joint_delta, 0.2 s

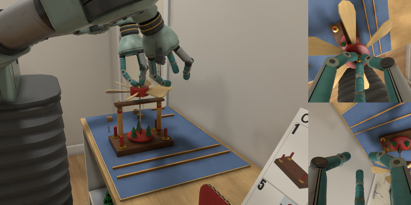R joints 119 51 -104 125 -121 82 111, 507 -193 285, 52 16 -84, -50 85 -15, 43, tips 0 -30 146, 25 15 147, -26 15 147. L joints 96 19 -80 106 -116 99 -18, 457 -33 235, 8 -28 -96, 25 -92 29, 8, tips 0 10 146, 12 -6 146, -11 -6 146. Torso joints 366. Base. Camera 179 -814 447, 37 87 -32, 92 -39 0

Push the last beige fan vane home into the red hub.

R506509499491509502480501t500500500i500500500m500500500 L500501500500500500500492t500496498i495504497m502502499 B500500500
